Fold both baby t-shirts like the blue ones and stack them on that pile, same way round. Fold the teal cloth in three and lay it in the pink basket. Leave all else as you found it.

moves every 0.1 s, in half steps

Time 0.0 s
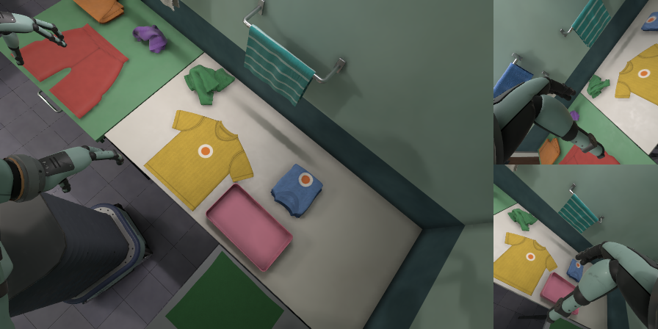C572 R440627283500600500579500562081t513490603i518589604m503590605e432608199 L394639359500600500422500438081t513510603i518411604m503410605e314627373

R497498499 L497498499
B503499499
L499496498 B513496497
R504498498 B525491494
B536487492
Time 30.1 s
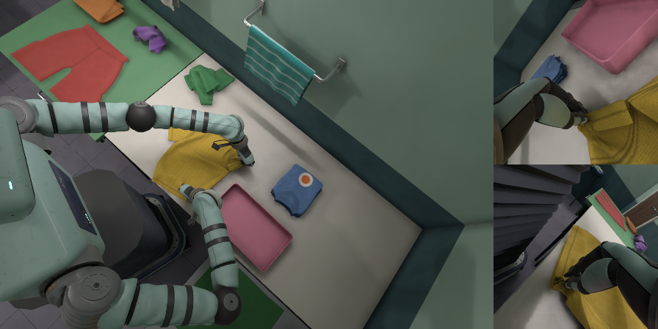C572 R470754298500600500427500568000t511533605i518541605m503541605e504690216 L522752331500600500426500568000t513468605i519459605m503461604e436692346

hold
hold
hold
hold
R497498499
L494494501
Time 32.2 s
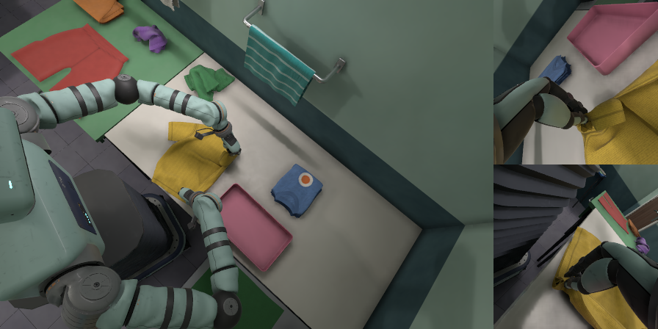C572 R470753294500600500425500566000t511533605i518541605m503541605e504689213 L508741339500600500421500562000t513468605i519459605m503461604e421694371

R497498493500498500500 L466488522498496501500
R495496494 L466492522500496500500
R496496495500498500500 L466496521500496500500
R496498497500498500500 L467500520500496500500
R495500498500498500500 L468504522500496500500
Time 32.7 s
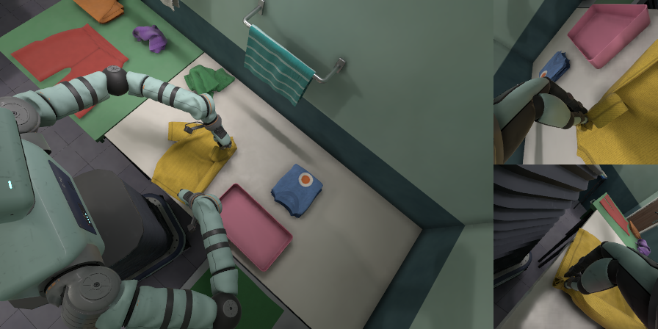C572 R470753293500600500424500565000t511533605i518541605m503541605e503689212 L500740344500600500419500559000t513468605i519459605m503461604e412694379

R495500498500498500500 L467508520
R496500497500496500500 L468512517498496501500
L470516516
R496500500500498500500 L470518516500496500500
R496500500500498500500 L472520515500494500500
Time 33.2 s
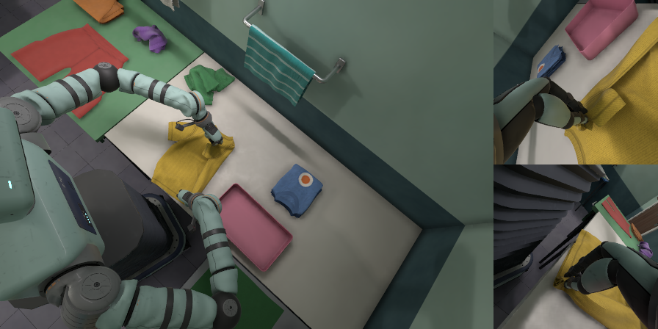C572 R469754293500600500422500563000t511533605i518541605m503541605e503690212 L492745349500600500417500556000t513467605i519459605m503461604e403697383

R496500502500498500500 L473522513501494502500
R496500502500498500500 L476526509501496502500
R496500502500498500500 L480528509500496500500
L486522507500496500500
R497500499 L490514502500496500500
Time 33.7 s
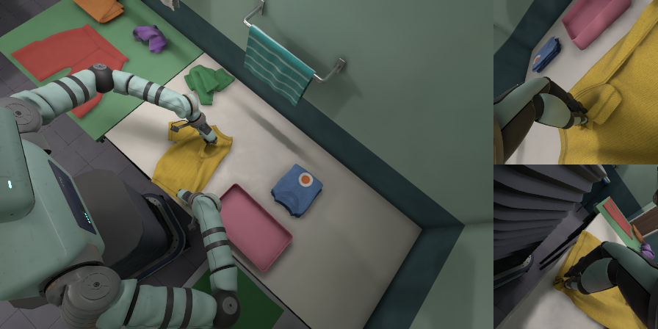C572 R468755294499600500421500562000t511533605i518541605m503541605e503691213 L486752352500600500415500552000t513467605i519459605m503461604e397701384

R497500499 L494506501
hold
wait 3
L501498497
L502498499
hold
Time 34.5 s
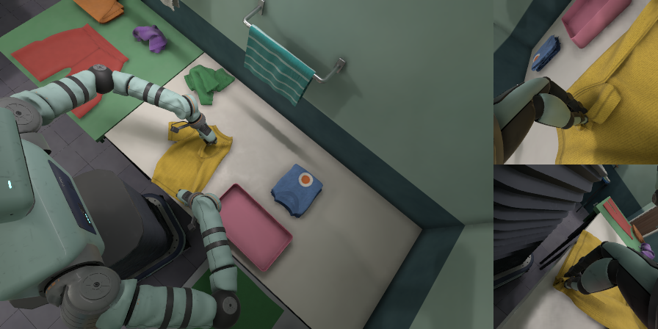C572 R468755294500600500421500562000t511533605i518541605m503541605e503691213 L486754352500600500414500551000t513467605i519459605m503461604e397701384

hold
hold
R496498502t506534481i497479488m501491494 L496498500t505465480i496522487m501508495
R493498503t503515493i499496497m501503499 L494498501t502484492i498506496m500496499
R493498503t501491499i500515501m500512500 L495498503t500508499i500486500m500482501
R493498503t501483500i500519501m498515500 L495498503t500517500i500481501m500478502
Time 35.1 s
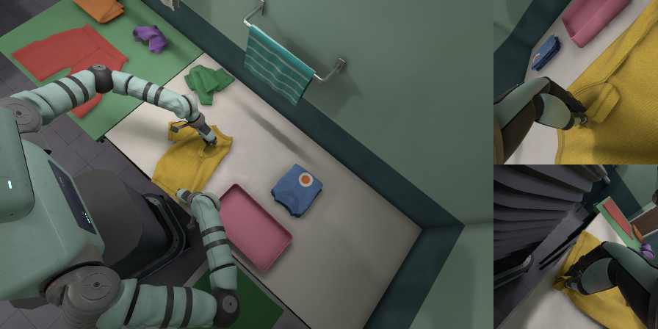C572 R468755294500600500421500562000t511533604i518545605m505546605e503691214 L485754353500600500414500551000t512466604i518456605m503456604e396701384

R493498503t502479500i499521499m498517500 L495498503t501521500i500479499m500482500
R490498502t501486500i499512499m499512500 L494498501t500514500i500487500m500489500
R490498502t500495500i500504499 L494500501t500505500i500495500m500496500
R493498503 L493500503
R495498503 L493498503i500501500
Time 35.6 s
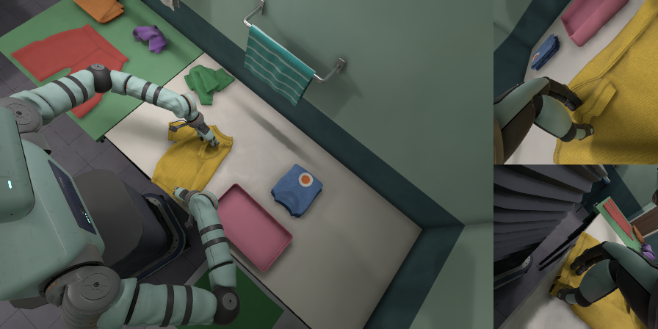C572 R466755295500600500421500562035t513515604i518563605m503563605e503692215 L484754354500600500414500551036t513485605i518436606m503437605e395701385

R493498503 L494498501
R493498503m500499500 L494498501
R493498503 L495498503
R493498503 L495498503
R493496503 L493498503
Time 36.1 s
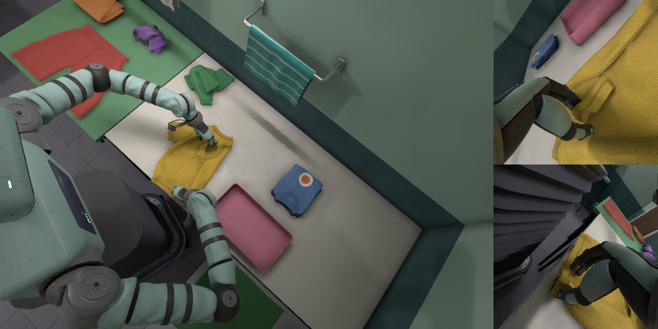C572 R464756296499600500421500562034t513515604i518563605m503562605e503692217 L483755355500600500414500551035t513484605i518437605m503437606e394701385

R493486503 L492488502
R491474504 L490476502
R486464509 L486464507
R482458513 L478456510
R479456516 L473456513
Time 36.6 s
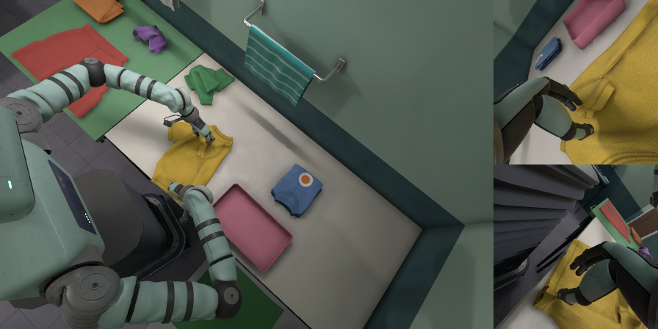C572 R462750298500600500421500562034t513516604i518563605m503562605e505689220 L480749356500600500414500551035t513484605i518437605m503437606e390698389

R477458517 L470460516
R474462519 L469464519
R473466522 L468466522
R473470522 L465470523
R473474522 L463474524
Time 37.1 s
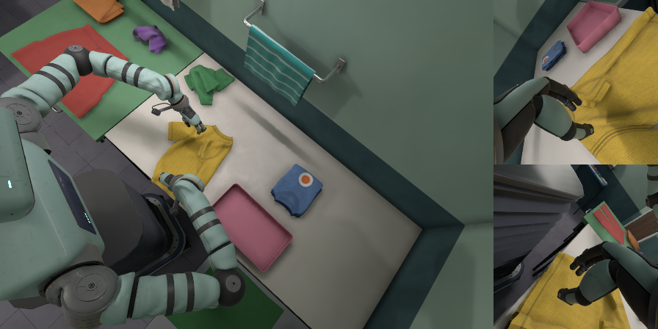C572 R456740304500600500421500562034t513516604i518563605m503562605e506685228 L472739361500600500414500551035t513484605i518437605m503437606e381691394

R471478523 L463476524
R470482521 L463480524
R477486517 L470486521
R485490511 L480490514
R491494504 L489494505
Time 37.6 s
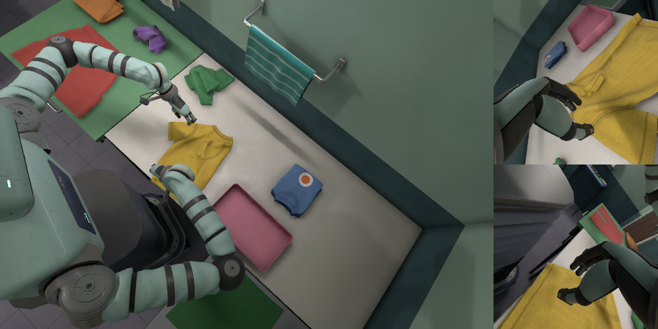C572 R448735310500600500421500562034t513516604i518563605m503562605e506684236 L462735368500600500414500551035t513484605i518437605m503437606e372686397

hold
hold
hold
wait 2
R501496497
hold
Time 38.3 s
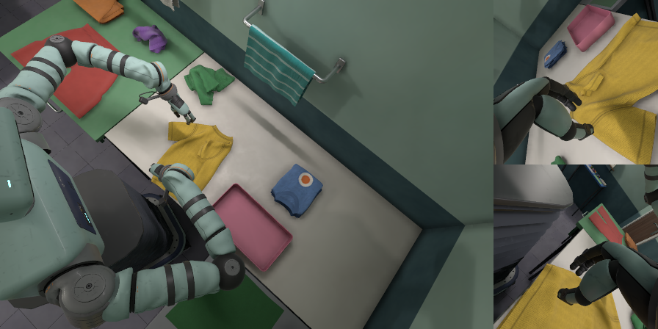C572 R448735310500600500421500562034t513516604i518563605m503562605e506684236 L462735369500600500414500551035t513484605i518437605m503437606e372686397

hold
hold
R493502503500496500500 L493500499
R485506509500492500500 L486506502
R479510516502492499500 L479510503500498500500
R477514522502490499500 L477512502
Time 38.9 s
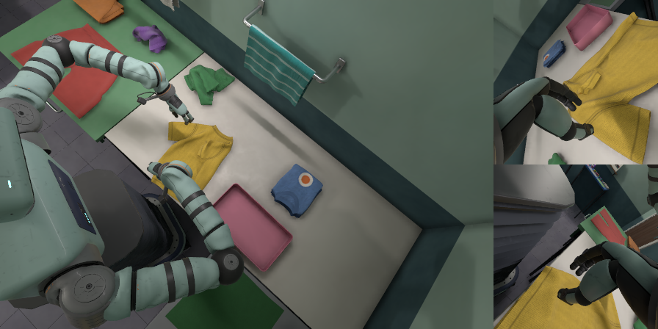C572 R446737313500600500419500558034t513516604i518563605m503562605e504686240 L460736369500600500414500551035t513484605i518437605m503437606e369686397

R475518523500488500500 L475516503502498499500
R475520523500490500500 L477518502
R476522520500490500500 L478522499500498500500
R479524516502490499500 L478524501
R483526515502492499500 L481528502500498500500
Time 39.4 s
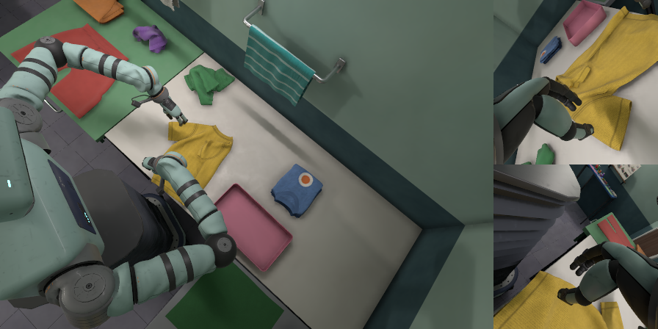C572 R439743319500600500413500549034t513516604i518563605m503562605e500691249 L453743370500600500413500549035t513484605i518437605m503437606e363688396

R485530511500494500500 L487532500
R491534504 L490534498
R496534500 L495534498
R497534499502500499500 L498536496
R499534498 L500534496
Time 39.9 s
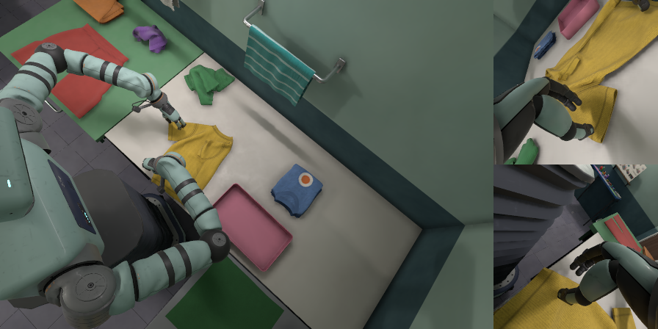C572 R437752321500600499412500547034t513516604i518563605m503562605e496697251 L451752371500600500413500549035t513484605i518437605m503437606e362693394

R501526497 L499528498
R499516498 L499518498
R499506498 L499506498
Rt500501500
hold
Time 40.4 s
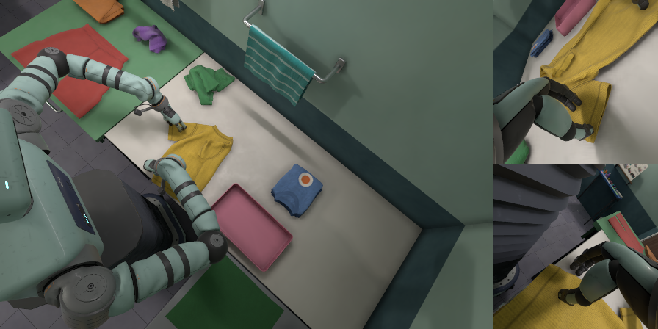C572 R437757321500600500412500547034t512516604i518563605m503562605e495699251 L451757371500600500413500549035t512484605i518438605m503437605e362696393

hold
Rt500504500i500496500m500496500 Lt500495500i500505500m500505500
hold
Ri500496500m500496500 Li500505500m500505500
R499504498t500504500i500496500m500496500 Lt500495500i500505500m500505500
Ri500496500m500496500 Lt501495500i500505500m500505500
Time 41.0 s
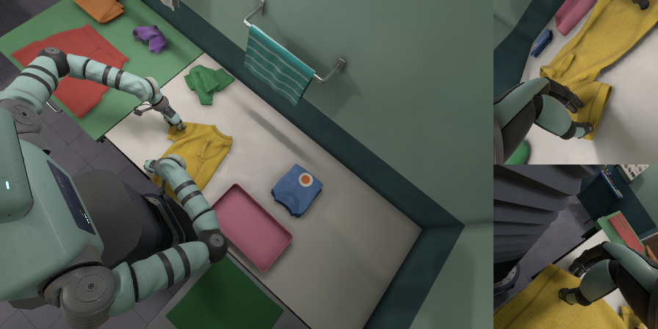C572 R437757321501600500412501547029t512516604i518558605m503558605e495699251 L451757371500600500413500549026t512481605i518443605m503443605e362696393

Rt500501500i500496500m500496500 Lt501494500i500505500m500505500
Rt501500500i500496500m500496500 Lt501494500i500505500m500505500
Ri500496500m500496500 Lt500494500i500505500m500505500
Ri500496500m500496500 Lt500494500i500505500m500505500
Ri500496500m500496500 Lt500494500i500505500m500505500
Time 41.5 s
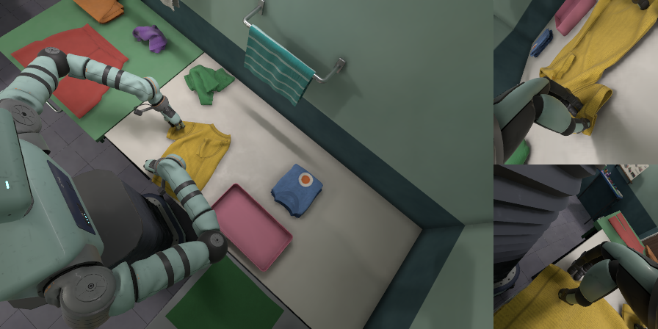C572 R437757321501600500412501547024t512516604i518553605m503552605e495699251 L451757371500600500413500549013t513475605i518450605m503450605e362695393

Ri500496500m500496500 Lt500494500i500506500m500505500
Ri500496500m500496500 Lt500494500i500506500m500505500
Ri500496500m500496500 Lt500493500i500506500m500505500
Ri500495500m500496500 Lt500493499i500507498m500506499
Ri500495500m500495500 Lt500492499m500506500
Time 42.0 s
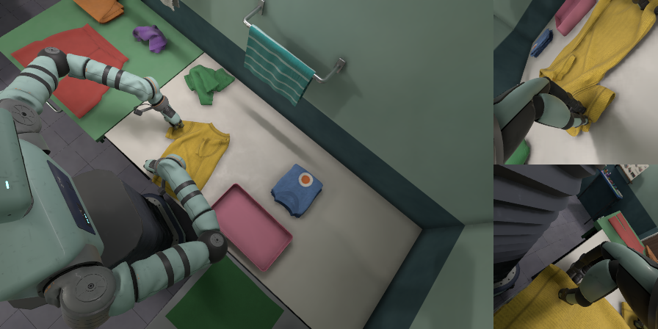C572 R437757321501600500412501547018t512516604i518546605m503546605e495699251 L451757371500600500413500549000t512469606i518457606m503457606e362695393

Ri500495500m500495500 Lt501494498m500501499
Ri500495499m500495500 Lt502480493i498512495m501505497
Ri500495498m500495500 Lt504466484i496520489m501510494
Rt501510499i499495498m501498499 Lt506458476i495525484m501513492
Rt502525494i498488494m501494496 Li494524485
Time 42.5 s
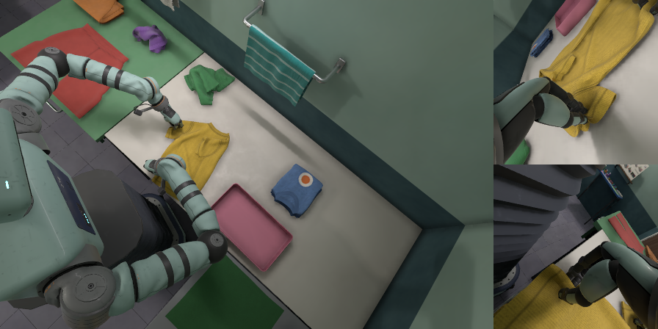C572 R437757321501600500412501547010t512516604i518539604m503539605e495699251 L451757371500600500413500549000t512467605i519459605m504458605e362695393

Rt504537486i497482489m501491493
Rt504534485i497481489m501490494 Li495525484
Ri497481488m501491495
Rt504533484i497480487m501490495
Rt504535483i496480486m501489494
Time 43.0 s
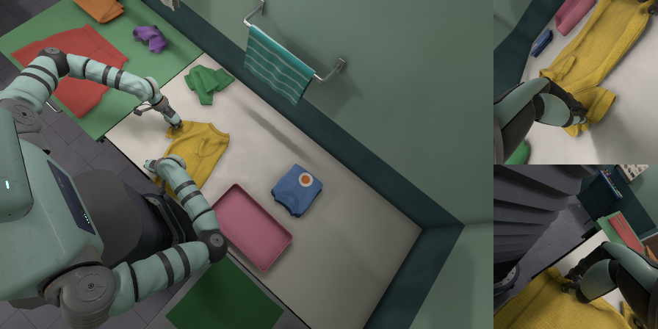C572 R437757321500600500412500547000t513525604i517536603m504536604e495700251 L451757371500600500413500549000t511466605i519459605m503458605e362695393

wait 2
Rt505536482
Ri496479486
hold
R499500498 L499500498
R499496498 L501494497
R499488498 L503484496
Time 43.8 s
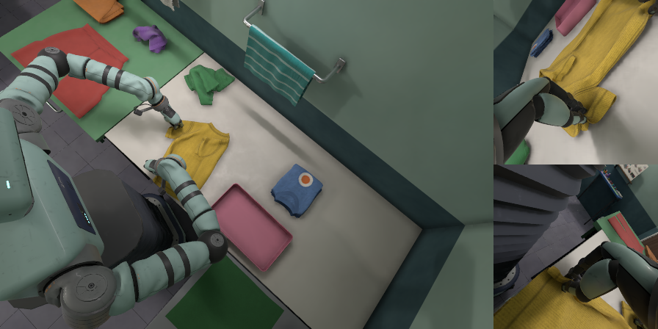C572 R437757321500600500412500547000t513526604i518537604m504537604e495699251 L451757371500600500413500549000t511466605i519459605m503458605e362695393

R501478497 L505472496
R500472496 L506466493
R500472496 L508466489
R503472496 L511466490
R503472496 L513468490
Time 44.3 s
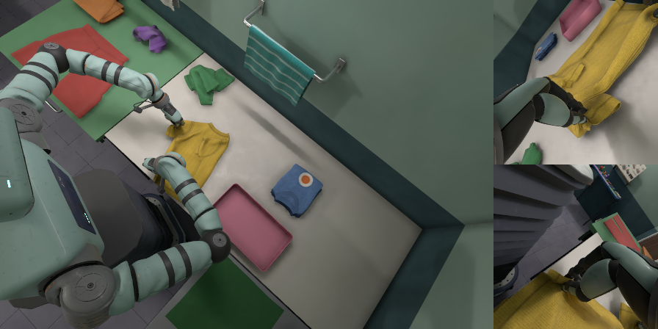C572 R438751321500600500412500547000t513526604i518537604m504536604e497695251 L453750369500600500413500549000t511466605i519460605m503458605e364692395

R503472496 L516470488
R503474496 L520474486
R504476494 L522476485
R504480494 L524478484
R505482496 L524480484
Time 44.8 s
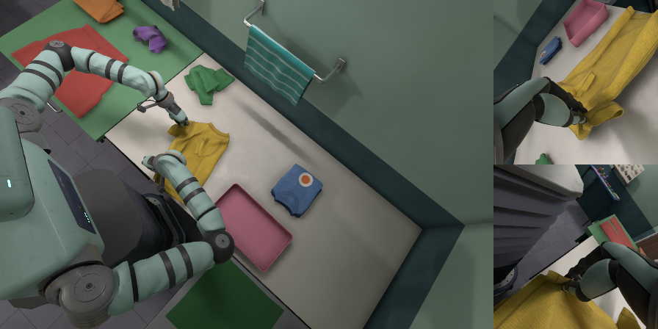C572 R439745321500600500412500547000t513526604i518537604m504536604e499691251 L459743366500600500413500549000t511466605i519460605m503458605e369690395

R505482496 L525484484
R505484496 L525486484
R502488495 L518490487
R500492496 L511494490
L504494494
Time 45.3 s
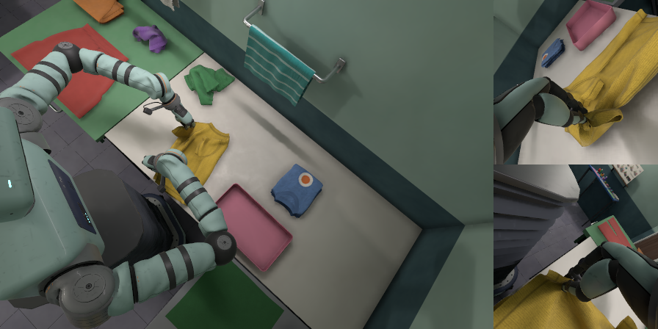C572 R440741320500600500412500547000t513526604i518537604m504536604e500689250 L465740363500600500413500549000t511466605i519460605m503458605e375691395

R499496498
hold
L499498498
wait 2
L500498496
hold
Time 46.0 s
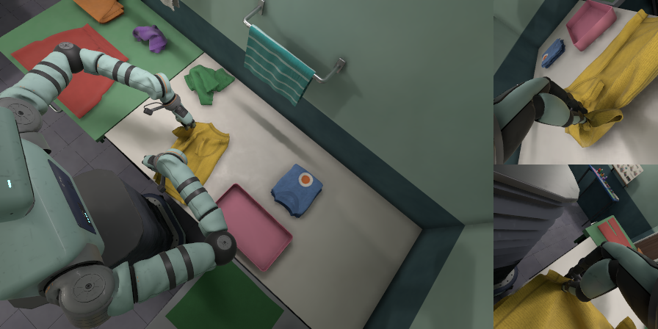C572 R440741320500600500412500547000t513526604i518537604m504536604e500689250 L465740363500600500413500549000t511466605i519460605m503458605e376691395

hold
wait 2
R502498495502500504500 L505496496502498504500
R507500492503500507500 L509498491503498505500
R513502490507500510500 L516500486506500508500
R514502487509500514500 L520498486507500510500
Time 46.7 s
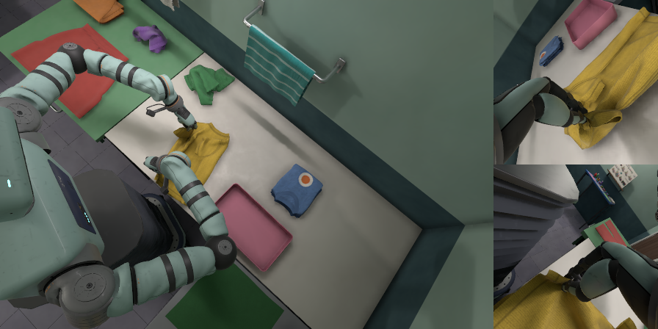C572 R441742319495600503412494547000t513526604i518537604m504536604e501691246 L467741362496600502412496548000t511466605i519460605m503458605e380691394

R514504487507500514500 L522498485505500511500
R515506489507500514500 L522500485506500513500
R515506489509500514500 L521502484508500512500
R514508487509500514500 L521502484507500510500
R513508490507500514500 L524504484508500512500
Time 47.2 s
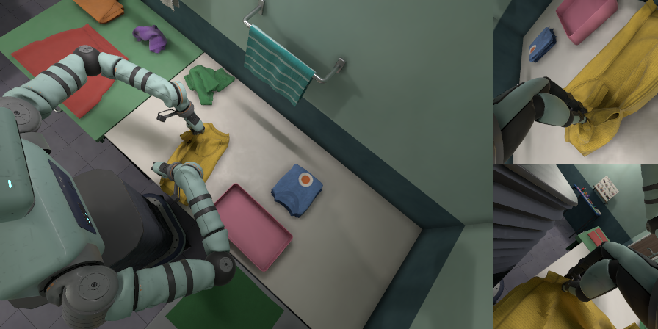C572 R445744316481598510414479546000t513526604i518537604m504536604e500698236 L473742358485599508414483547000t511465605i519460605m503458605e392689392

R513510490507500514500 L524506484508500512500
R513512490508500512500 L522508485507500510500
R511514490507500510500 L522510485507500510500
R510514493507500510500 L520512486506500508500
R508514494505500511500 L519514489504500509500
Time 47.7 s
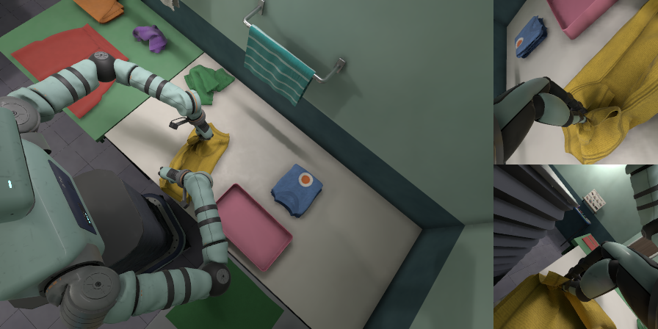C572 R448747315471594516417467544000t513526604i518537604m504536604e497705229 L479745355475596514416472546000t511465605i519459605m503458605e404689387

R506514495503500507500 L515518491503500507500
R505514496503500505500 L515520491505500506500
R505514497504500505500 L514518491504500505500
R505514497504500505500 L512518492504500505500
R501510497502500504500 L508516494
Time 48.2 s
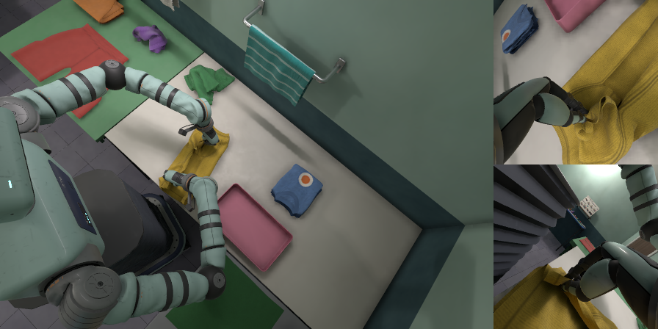C572 R450752314464591519419459542000t513527604i518537604m504536604e494710227 L484750353469593517418464545000t511465605i518460605m503458605e411691381

R499508498 L505510496501500502500
L501504497
hold
hold
R500496500501500502500
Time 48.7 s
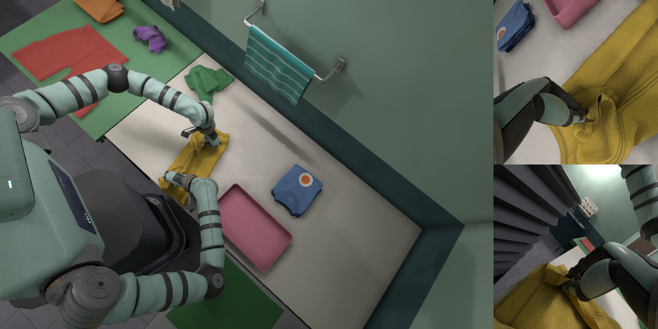C572 R451754314463591519420458542000t513527604i518537604m504536604e493711227 L485753352467593518419462545000t511465605i518460605m503458605e413692379

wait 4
R497498499 L498496501
hold
hold
R500498500499500498500t504534483i496479486 Lt507463477i495524485
R501498497t502526489i498488493m500499497 L501498497t505474487i497514492m501506496
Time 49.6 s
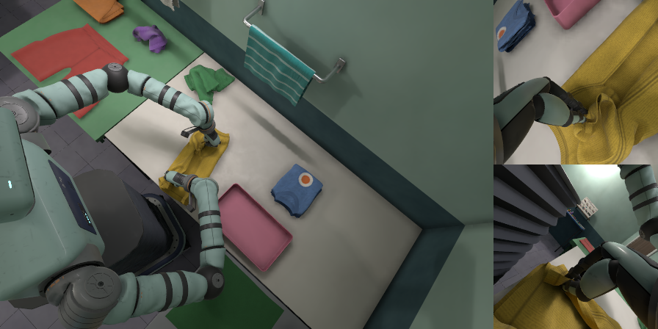C572 R451754314462591520420458542000t513527604i518537604m504536604e493711227 L485753352467593518419463545000t511465605i518460605m503458605e413692380

R503496496499500498500t500506498i500508500m499514501 L503498496499500498500t503499497i499494499m500491499
R503496496499500498500t500490501i501524502m500524502 L502498495t502517500i500480502m500481500
R501498497499500498500t500486501i500521501m500522502 L502498495t502522500i499478501m500482500
R500498496499500498500t500485501i499520500m501516500 L503498496499500498500t502522500i499480500m500486500
R502498495499500498500t500493501i499508500m500508500 L503498496t500510500i499492499m500494500
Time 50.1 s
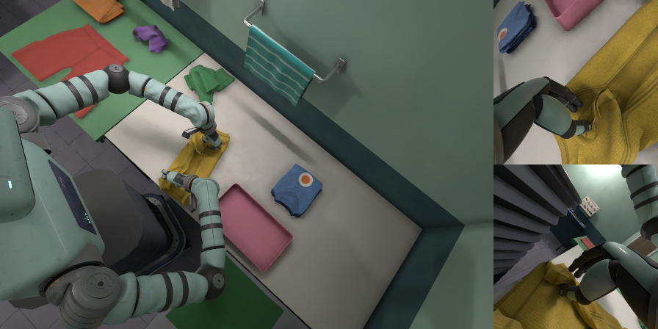C572 R452754313464591519419459543025t513520604i518558606m503558605e494710227 L486753351468593517418464545026t513479605i518441606m504441605e413692379

R503498496499500498500t500498500i500503500 L503498496t500502500
R503498496499500498500m500501500 L503498496i500501500
R503498496499500498500 L503498496499500498500
R503496496499500498500 L503498496
R503496496499500498500 L503498496499500498500
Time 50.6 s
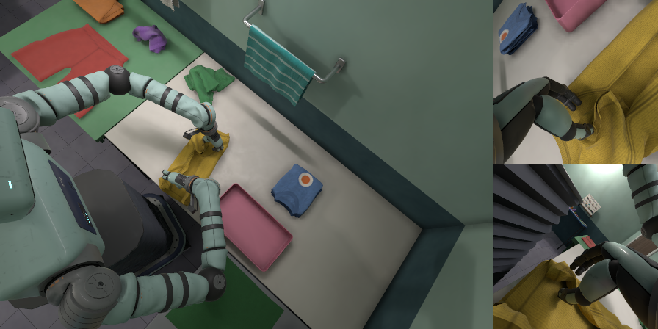C572 R453754312466592518419461543034t513516604i518563605m504563605e494709226 L487753351469594517418465545035t513484605i518437605m504437605e414693378

R501498497499500498500 L503498496
R501496497498500496500 L503496496499500498500
R501482497497504493500 L503482496497496495500
R501466497495508489500 L503466496496490491500
R505454496491512486500 L501454497495484489500
